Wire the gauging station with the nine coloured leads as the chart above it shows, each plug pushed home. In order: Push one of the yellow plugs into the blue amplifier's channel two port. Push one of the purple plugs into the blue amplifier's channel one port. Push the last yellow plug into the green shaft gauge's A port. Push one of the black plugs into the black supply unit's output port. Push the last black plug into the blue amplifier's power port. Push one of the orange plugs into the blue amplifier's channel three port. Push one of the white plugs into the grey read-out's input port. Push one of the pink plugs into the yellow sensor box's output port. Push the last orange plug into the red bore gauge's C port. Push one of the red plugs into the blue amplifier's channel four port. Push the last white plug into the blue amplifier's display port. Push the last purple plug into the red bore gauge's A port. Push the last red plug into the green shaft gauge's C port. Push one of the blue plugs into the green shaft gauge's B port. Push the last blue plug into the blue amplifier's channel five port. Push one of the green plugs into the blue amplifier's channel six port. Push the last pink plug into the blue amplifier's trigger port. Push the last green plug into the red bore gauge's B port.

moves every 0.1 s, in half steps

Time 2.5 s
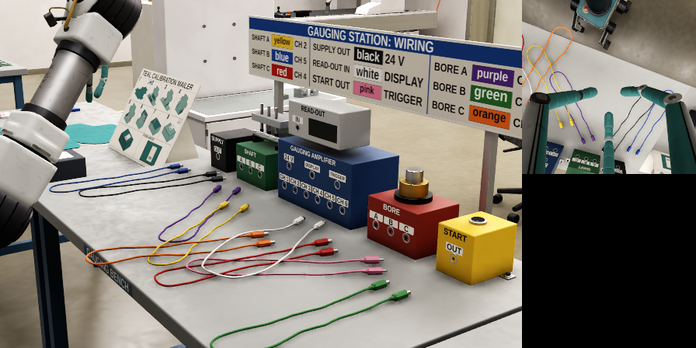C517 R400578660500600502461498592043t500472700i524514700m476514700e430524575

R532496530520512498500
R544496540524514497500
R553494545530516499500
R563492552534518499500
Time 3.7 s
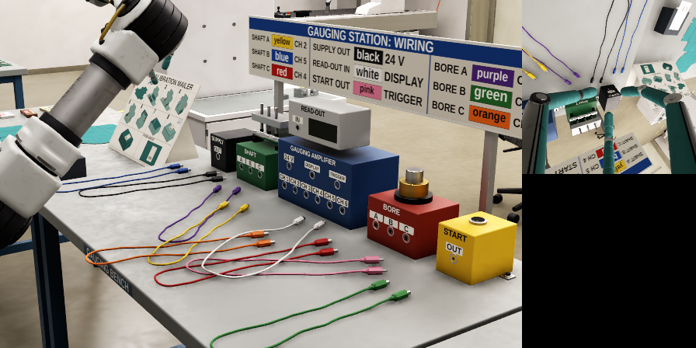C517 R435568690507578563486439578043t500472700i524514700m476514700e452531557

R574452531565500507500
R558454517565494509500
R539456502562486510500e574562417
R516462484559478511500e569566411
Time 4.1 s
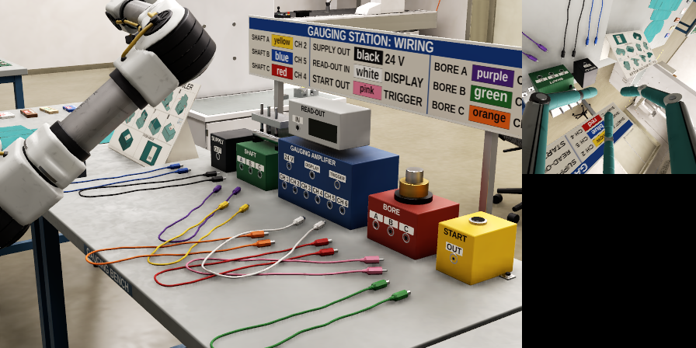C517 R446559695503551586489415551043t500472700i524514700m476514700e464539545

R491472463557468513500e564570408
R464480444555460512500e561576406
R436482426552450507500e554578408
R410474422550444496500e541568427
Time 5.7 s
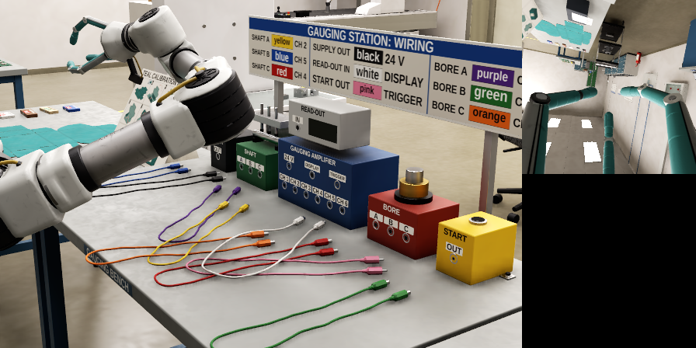C517 R396558663429527565430470435043t500472700i524514700m476514700e478558534

R523626493509478417500e506518532
R546626502504482419500e514544540
R570624511499488420500e517552544
R589616517497494421500e507530536
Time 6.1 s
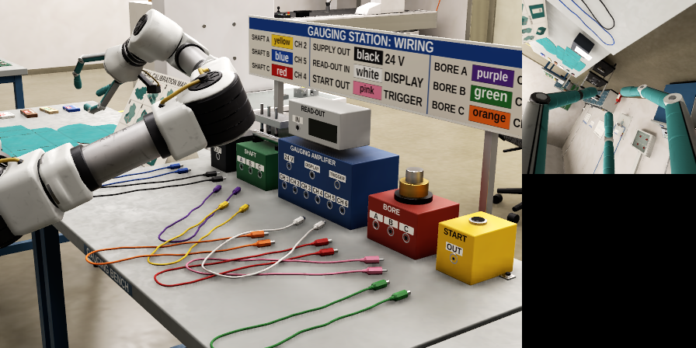C517 R403581662440554559432505427043t500472700i524514700m476514700e479561539

R599604518496498423500e501514528
R609592520494500429500e499510527
R616580520493504432500e499508523
R618566518492506436500e497504520
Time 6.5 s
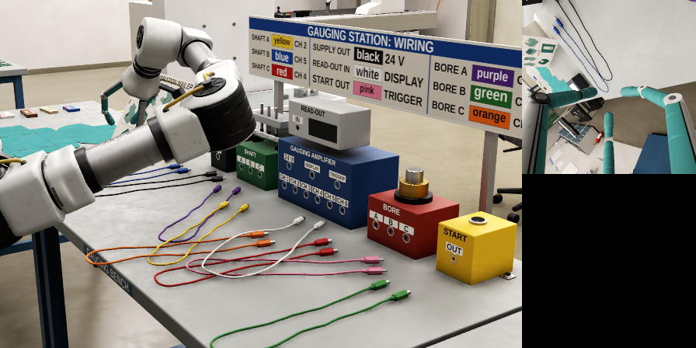C517 R419597664463573557439528426043t500472700i524514700m476514700e479564543

R619554516490510440500e497504522
R618544514491512444500e499506516
R614532513492512449500e498506518
R609524509492512453500e500508513
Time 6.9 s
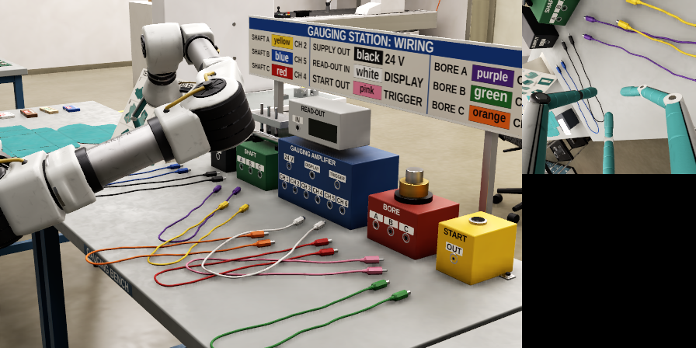C517 R443607667494583555448544427043t500472700i524514700m476514700e479564547

R599516508493514458500e499508515
R589510504494514462500e500508513
R577504502494514468500e499508515
R567500501494512473500e500504506
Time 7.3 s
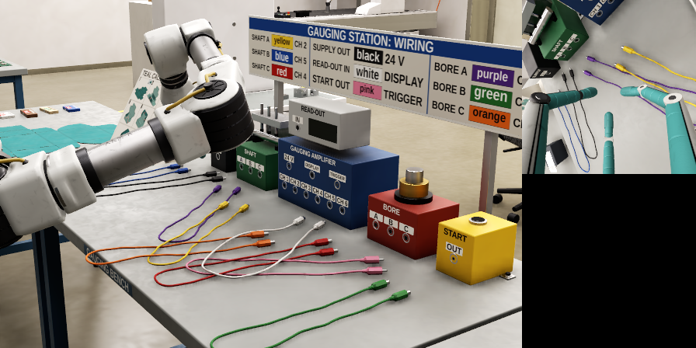C517 R460610668516584552454552429043t500472700i524514700m476514700e478565549

R557498500495510477500e500504506
R544498500497508482500e501506503
R532498500498506487500e501506503
R518498502499504491500e502506501
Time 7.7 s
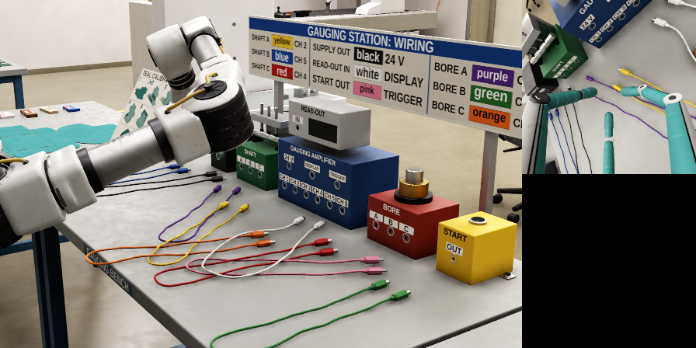C517 R469610668526583549456556430043t500472700i524514700m476514700e478566550

R508498501
hold
hold
hold
hold
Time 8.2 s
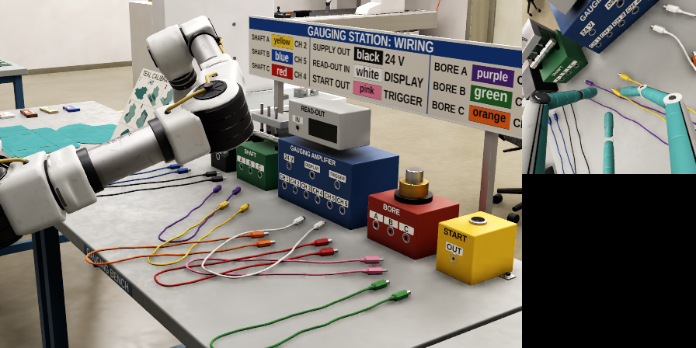C517 R471610667530582548457557430043t500472700i524514700m476514700e478566550

R503518503500498500500
R511538506500496500500
R523566508500494500500
R530582510500492500500
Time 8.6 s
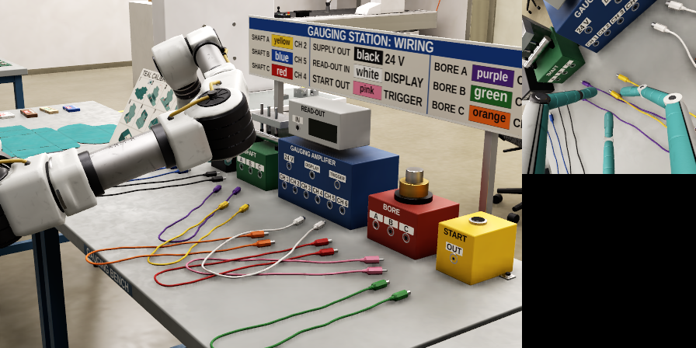C517 R473616668528583549458556429043t500472700i524514700m476514700e479569550

R535596509501492498500
R539602511501492498500
R537600510501492498500
R530586510500492500500
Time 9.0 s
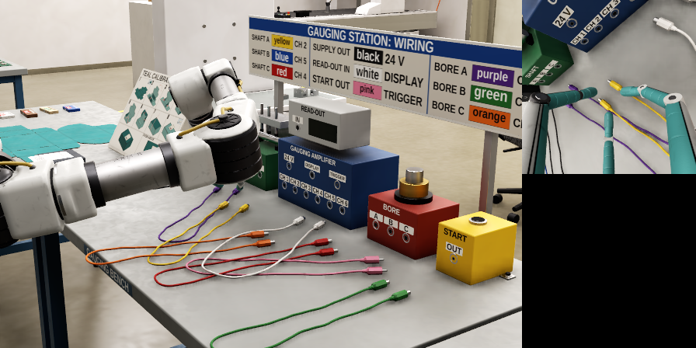C517 R480632670527582550462557427043t500472700i524514700m476514700e482579548

R523564508500492500500
R513542504500492500500
hold
hold
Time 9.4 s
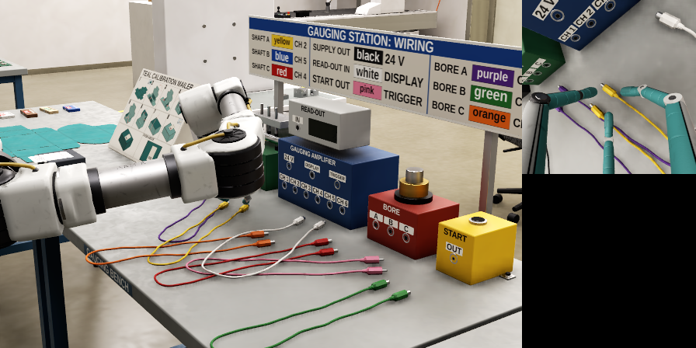C517 R482640671524582551464557426043t500472700i524514700m476514700e484585547

hold
hold
R503516511t500504500i497499500m503499500
R508530521t500506500i495497500m505497500
R512544527t500506500i495497500m505497500
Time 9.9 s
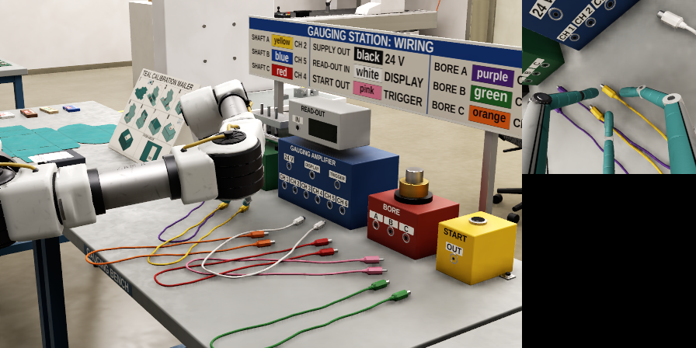C517 R483642672524582551464557426037t500475700i522513700m478512700e484587548

R512544527500498500500t500506500i495497500m505497500
R508538521t500506500i495497500m505497500
R504532514501498498500t500506500i495497500m505497500
R502522507t500506500i495497500m505497500
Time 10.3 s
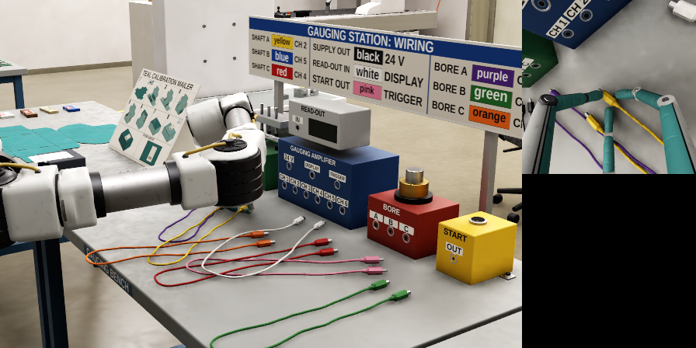C517 R485649676524582551465557425022t500483700i515508700m485508700e483591551

R499514502t500506500i495498500m505498500
R497512501t500501499i495499500m505499500
Rt500501499i495499500m501502500
Rt500506498i495499498m505499498
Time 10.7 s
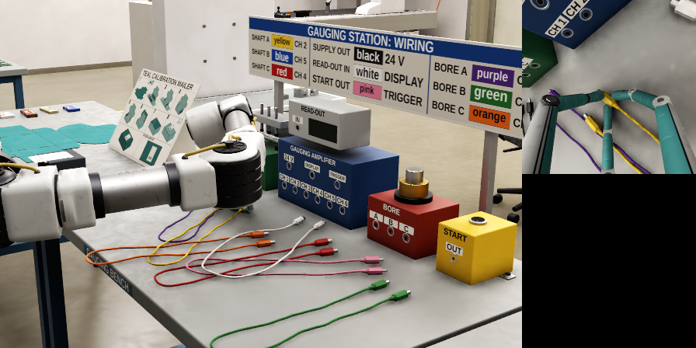C517 R485649676524582552466558426014t500484700i512504699m488504699e483591551

R499510502t500511497i491498497m509498497
hold
Rt500510498
R498502499t500509498m508497498
R498490499
R498474499
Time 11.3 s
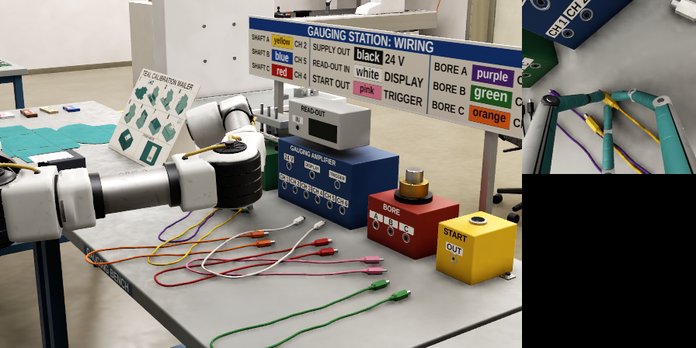C517 R485649676524582552466558426013t500486699i511505699m488505699e483591551

R498458499i492496497m509496497e497474501
R496446501t500504499i490495496m512495496
R496446501t500504499i488494495m513494495
R496462501t500505498i486494494m515494494
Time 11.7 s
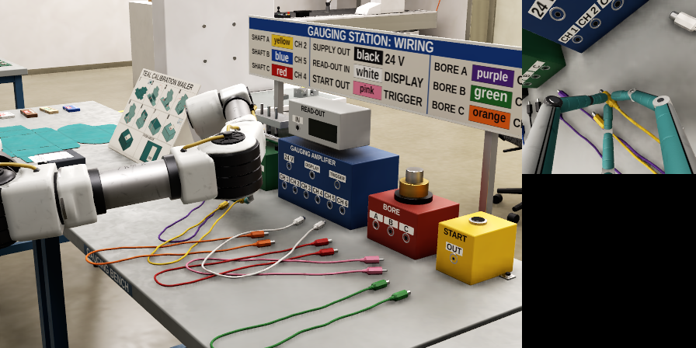C517 R485643676524582552466557425009t500491698i511504699m489505699e483587551

Rt500506498i484494494m516493494
Rt500507497i483494493m517493493
Rt500508497i482494493m519492492
Ri481493492
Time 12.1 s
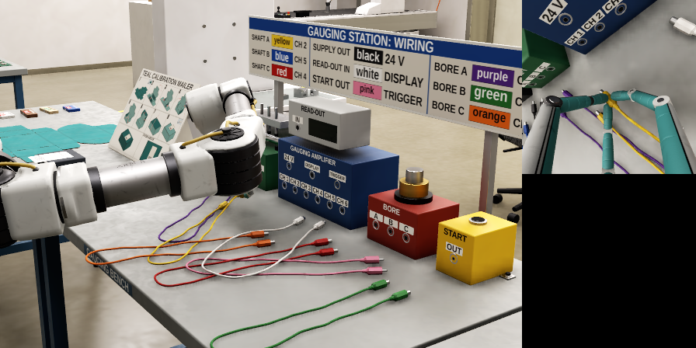C517 R485640676524582552466557425008t500492697i511504699m489504699e483585551

Rt500507498i480493492m520492492
R504496499501504498500t500509497i477492490m523491490
R513492498503514497500t500510496i475491489m525490489
R527490496508526494500t500511496i474491489m526490488
